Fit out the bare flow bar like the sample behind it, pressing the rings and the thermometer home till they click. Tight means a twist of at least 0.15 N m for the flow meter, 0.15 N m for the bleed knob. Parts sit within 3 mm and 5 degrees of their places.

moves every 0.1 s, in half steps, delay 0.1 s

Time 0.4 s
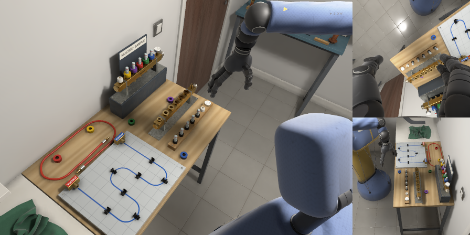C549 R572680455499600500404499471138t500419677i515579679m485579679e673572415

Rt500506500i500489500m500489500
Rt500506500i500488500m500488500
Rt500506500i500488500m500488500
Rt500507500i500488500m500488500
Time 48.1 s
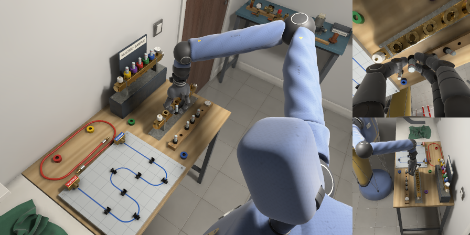C549 R521740476500600500588500548013t500481676i515516677m485516678e621615466

R484478529500412500500e480480497
R484478529500410500500e478480496
R484478529500416500500e476480495
R484478526502442499500
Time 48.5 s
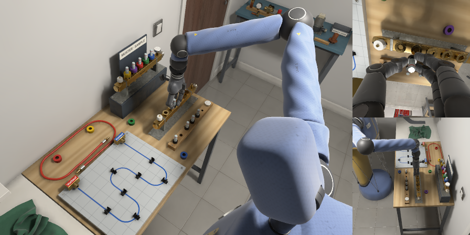C549 R518736483500600500539500592013t500481676i515516677m485516678e617610465

R488482521502468499500
R493490510
R497496500501498502500t500517493i500488496m500487495
R500496497501500502500t500515494i500489496m500488496
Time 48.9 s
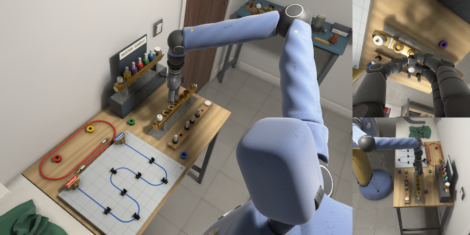C549 R515734487501600500518500598013t500481676i515516677m485516678e613607464

hold
R499498496m500488495
R500508497494500499500
R502516499492500499500
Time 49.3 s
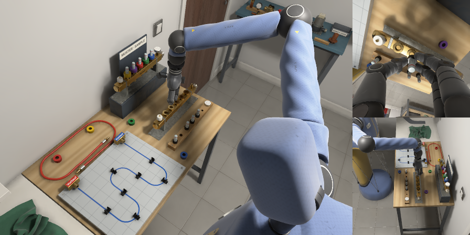C549 R515734487500600500518500598013t500481676i515517677m485516678e614607464

R502522499
R500522497498500501500e501534512
R500518497e505540514
R502514496e505534511
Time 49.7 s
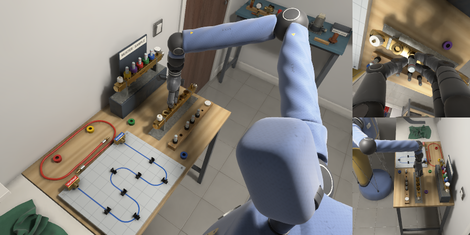C549 R516740487500600496518504598013t500481676i515517677m485516678e613611465

R500510497e500522507
R499508496
R499504496504500499500
R501502494507500500500
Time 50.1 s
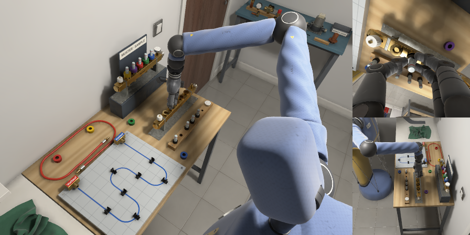C549 R516742487500600497518503598013t500481676i515516677m485516677e614616467

R500502497506500501500t500518492i500487495m500486495
R500502497503500500500t500520491i500485494m500484494
Rt500522490i500483493m500483493
hold
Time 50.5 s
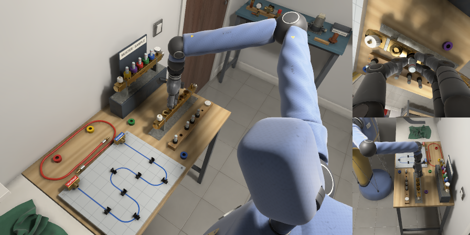C549 R516742487500600500518500598012t500481676i515517677m485516677e614615467

R500502497502506499500i500484493
R500502497502524499500t500520491i500485494m500484493
R499502498500548500500
R499502498500572500500t500518492m500485494
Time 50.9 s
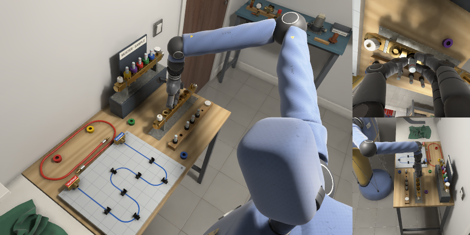C549 R516742487500600500530500595012t500481676i515517677m485516677e614616467

R497502500502590499500i500486495e502522506
R497502500503598500500m500486495
R496502501503598500500t500518493i500487495
R496502501500598500500e499520506
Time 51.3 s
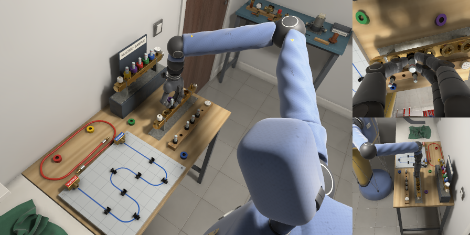C549 R515742487500600500583500556012t500481675i515517677m485516678e615620468

R497502502500600500500
R497502502503600500500
R498502504503600500500e504522505
R498502504500598500500
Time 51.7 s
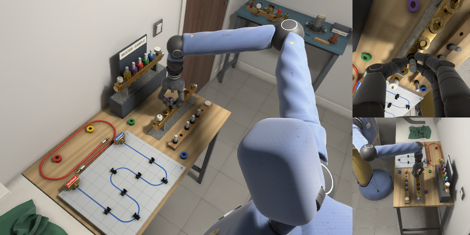C549 R515742488500600500599500486012t500482675i515517677m485516678e616624469

R498500504500598500500
R501500504503598500500e505520504
R501500504503598500500
R502500503502600499500t500515493i500484494m500483493
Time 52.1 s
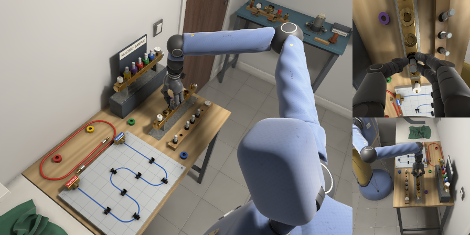C549 R515742489500600500564500423012t500482675i515518678m485517678e617627470

R502500503502600499500e502518503
R502500503503598500500
R501500502503598500500e507516503
R503500500501600502500
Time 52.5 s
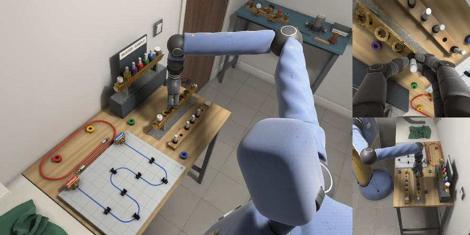C549 R516742489500600500496500400012t500483675i515518678m485517678e618631470

R503500500500600500500
R503500500502596499500e501512502
R503500500502594499500
R502500499503596500500
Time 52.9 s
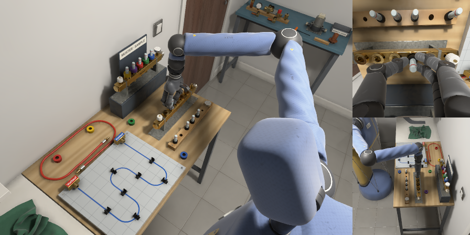C549 R516742489500600500430500428012t500482675i515518678m485517678e619634470

R502500499503596500500e504516502
R502498499502594499500
R502498499500592500500e497496500
R502498499500592500500e500482497
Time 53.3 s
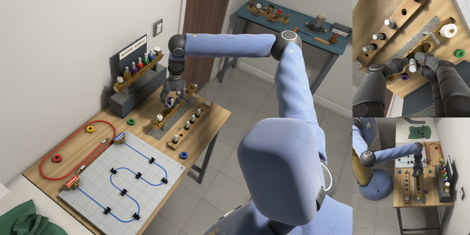C549 R517742488500600500400500490012t500482675i515518677m485516677e620636471

R503498498502594499500i500485495m500485495
R502498496502596499500
R500498497503594500500e501512502
R500498497503594500500
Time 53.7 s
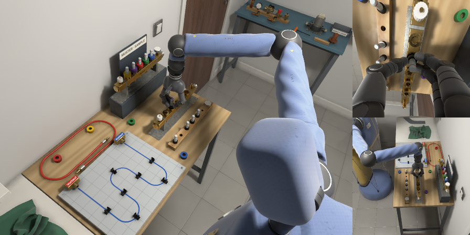C549 R516742488500600500417500556012t500481675i515517677m485516678e620635471

R499498496500594500500
R499498496500594500500e497514502
R499498496500572500500
R500498497500532500500
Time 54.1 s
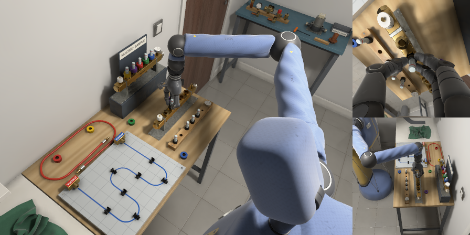C549 R516742487500600500465500594013t500481676i515517677m485516678e620637471

R502498496500508500500
hold
Rt500516494i500487495m500486495
R500498497502498499500t500508498i500494498m500493498
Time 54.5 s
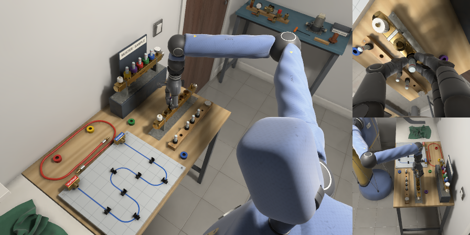C549 R516742487500600500479500598013t500481676i515517678m485516678e620638471

R499498498502496499500t500499500i500500501m500500501e497490500
R499498498500490500500t500499500i500502500m500502500e492486499
R499500498500480500500t500498500i500503500m500503500e497494500
R500500497500456500500t500497499i500504499m500504499
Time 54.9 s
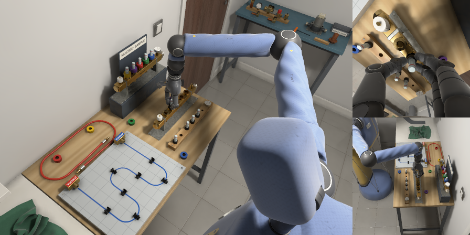C549 R516742488500600500474500596016t500479676i515518678m485517678e620636471

R500498497500428500500i500504500m500504500
R500496497500412500500t500498500e499490498
R502494499500406500500i500503500m500504500
R502494499500406500500e499488498
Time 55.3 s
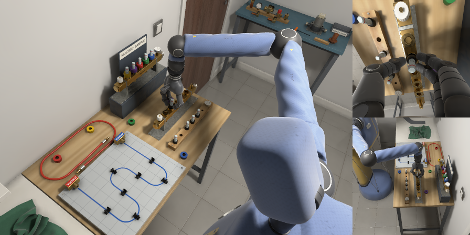C549 R516743488500600500427500569023t500476676i515522678m485521678e619634470

R499496498500406500500
R500496500500406500500t500499500
R500498500499406498500m500501500e494490499
R500498500499404498500
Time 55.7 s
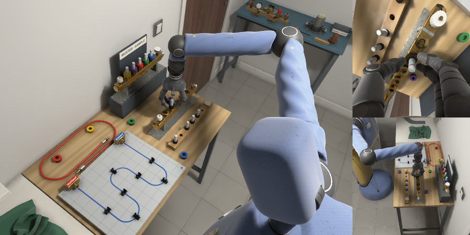C549 R516743488500600500400500504026t500475676i515524678m485524678e619632470

R499496498500406500500e496488498
R499496498500406500500
R500496497500406500500e496488498
R499496498500406500500
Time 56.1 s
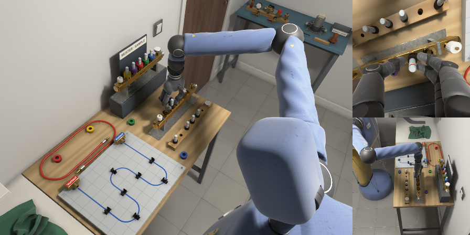C549 R516743489500600500422500437027t500474676i515524678m485524678e618628470

R499496498500406500500
R499496498500406500500e493484497
R498498497500406500500
R496496495500404500500
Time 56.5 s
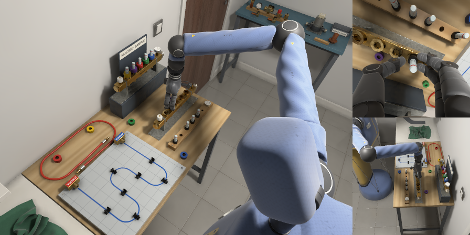C549 R516743489500600500482500402027t500474676i515524678m485524678e617625469

R498496497499404498500e489488498
R498496497500402500500
R498498497500402500500e490484497
R499496496500402500500
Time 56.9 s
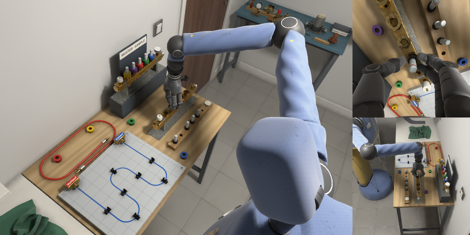C549 R515743489500600500553500415027t500474676i515524678m485524678e616621468

R498494494500402500500
R498496494500402500500e489482495
R499498496500400500500
R499496496500400500500
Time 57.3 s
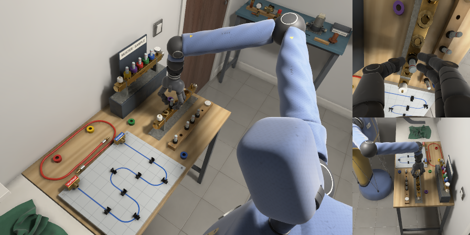C549 R515743488500600500596500473027t500474676i515524678m485524678e614617467

R501496494500402500500e489484495
R501496494500402500500
R501496494499402498500
R502496496499402498500e486480495
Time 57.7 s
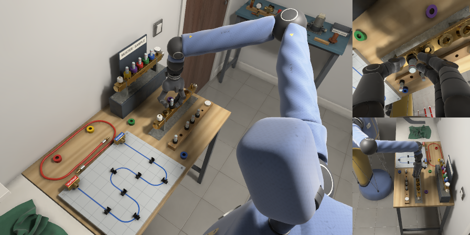C549 R515743488500600500589500546027t500474676i515524678m485524678e612612466

R499496496498402501500
R502498496500402500500e490478493
R503496498500410500500
R500494497500446500500
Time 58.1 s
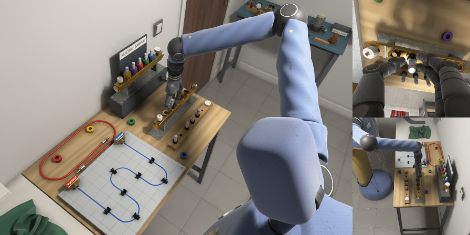C549 R515743488500600501534499594027t500474676i515524678m485524678e610607464

hold
R500498497500498500500
hold
hold
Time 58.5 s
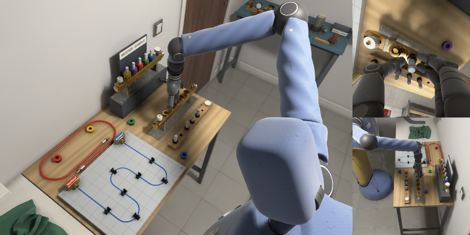C549 R515743488500600500519500598027t500474676i515524678m485524678e609605463

R499496496500502500500t500504500i500496500m500495500
R499496496500504500500e506520508
R500496497500504500500m500495500e506522508
R500498497500506500500t500504500i500496500m500495500
R500498497500508500500t500499500i500496500m500495500
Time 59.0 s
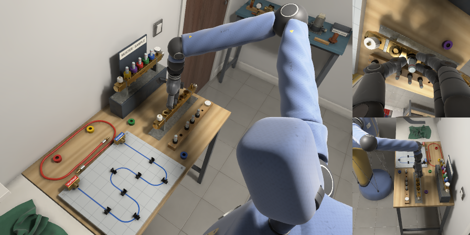C549 R515742487500600500521500598020t500478676i515521678m485520678e610607464

R499498496500514500500i500496500m500495500
R498498497502536499500i500500501m500501500
R498498497502558499500t500507498i500496499m500495498
R498498497501576502500t500515495i500491496m500489495
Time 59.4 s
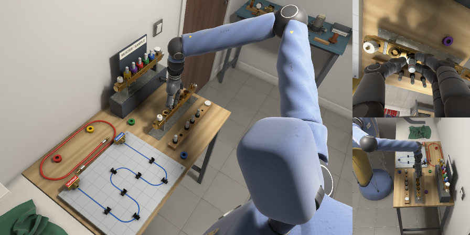C549 R515743487500600500536500593018t500477676i515518678m485518679e610608465

R499496498501590502500t500519492i500486494m500484493e507524507
R499496498500596500500t500517493m500484494
R496496498500596500500t500517493
R497496500502594499500e503522508
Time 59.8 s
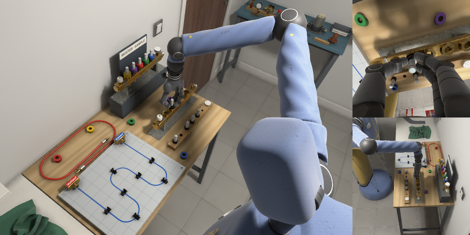C549 R515743488500600500585500553013t500480675i515516677m485517678e612613466

R499496498502594499500
R499496498503596500500
R499496498501596502500e506522505
R499496498501596502500
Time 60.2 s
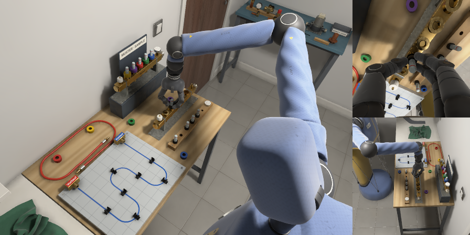C549 R515743488500600500599500484013t500481675i515516677m485517678e614618467

R499496498500596500500
R499496498500596500500e502522506
R500496500502594499500
R499496498502594499500
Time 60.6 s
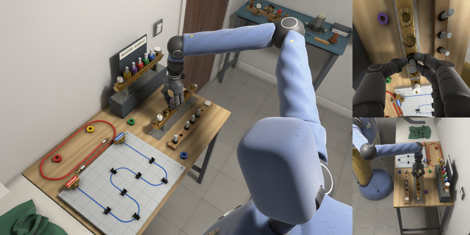C549 R515743488500600500570500428013t500481675i515516677m485517678e615622468

R499496498503596500500e505520504
R499496498503596500500
R499496498501596502500
R499496498500596500500e505518504
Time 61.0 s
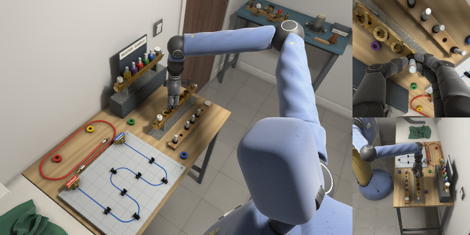C549 R516743488500600500496500400013t500481675i515516677m485517678e617625469

R499496498500596500500
R499496498502594499500e502516503
R499496498503594500500
R500496497503596500500e507516503
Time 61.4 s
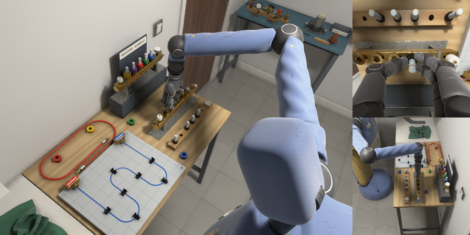C549 R516743488500600500431500427013t500481675i515516677m485517678e618629470

R500496497500598500500
R499496498500596500500e500514503
R498496497500596500500
R498496497503596500500
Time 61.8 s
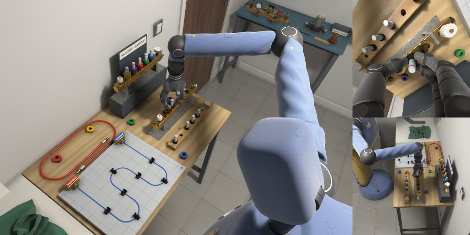C549 R516743488500600500400500492013t500481675i515516677m485516678e619632470

R498496497503596500500e501512502
R498496497500594500500
R498496497500594500500
R498496497502596499500e500514503
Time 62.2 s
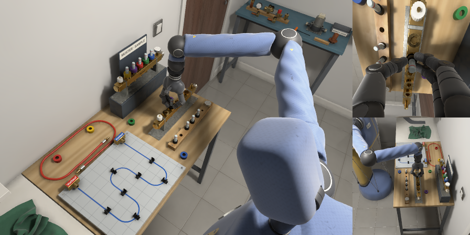C549 R516743488500600500420500560013t500480675i515516677m485516678e619635471

R498496497503596500500
R498496497501584502500
R498496497500548500500
hold
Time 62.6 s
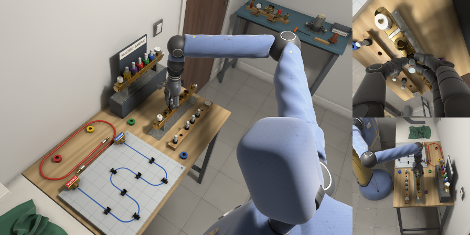C549 R516743487500600500476500597013t500481675i515516677m485516678e620638471

hold
R499496496t500515494i500490496m500487495e499488498
R499496496500494500500t500507498i500495499m500494498e496482498
R499496496500486500500t500499500i500501500m500501500e502490499
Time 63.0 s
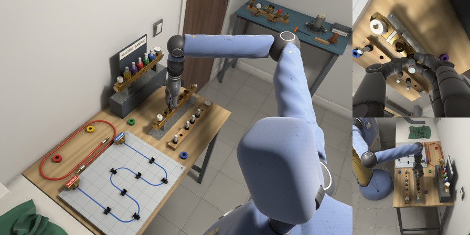C549 R516743487500600500482500598013t500481675i515516677m485516678e619637471

R499496496500472500500t500498500i500502500m500502500
R500496497500444500500t500497500i500503500m500502500
R500496497500418500500t500496500i500503500m500503500e502492499
R503496498500408500500
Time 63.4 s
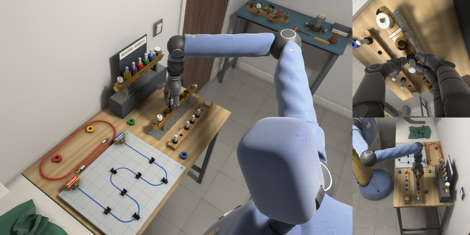C549 R516743487500600500466500594017t500478676i515518678m485519678e619635471

R502496499500406500500t500499500e499490498
R502496499500406500500t500501500i500502500m500503500
R502496499500406500500t500501500i500503500m500503500e496488498
R500496500499404498500t500499501
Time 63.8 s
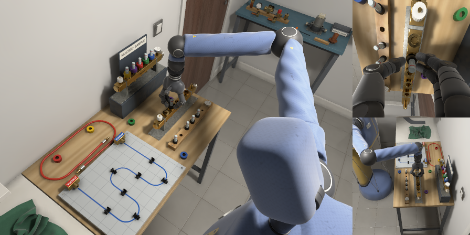C549 R516743488500600500410500543023t500476676i515521678m485522678e619632470

R499496498499404498500
R499496498500406500500e494492499
R500496500500406500500i500501500
R500496500500406500500e496486498
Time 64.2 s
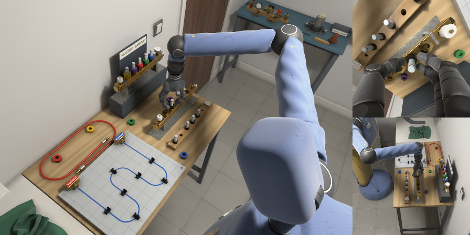C549 R516743488500600500402500481026t500475677i515523678m485524678e618629470

R499498498498406501500
R499496498500404500500
R499496498500404500500e490484497
R498496497500406500500
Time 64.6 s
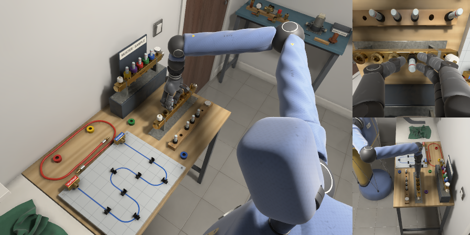C549 R516743488500600500446500416027t500475677i515524678m485524678e618626469

R498496497500406500500
R498498497500406500500e489488498
R498498497500406500500
R498496497500404500500
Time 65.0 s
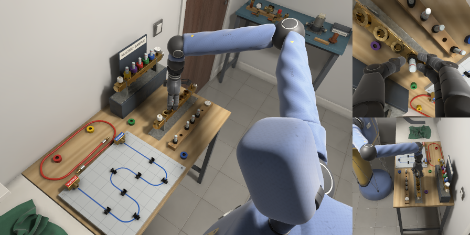C549 R515743488500600500514500401027t500475677i515524678m485524678e616622468

R498496497500404500500e490484497
R499496496500406500500
R498496494500404500500
R498496494500402500500e489482495
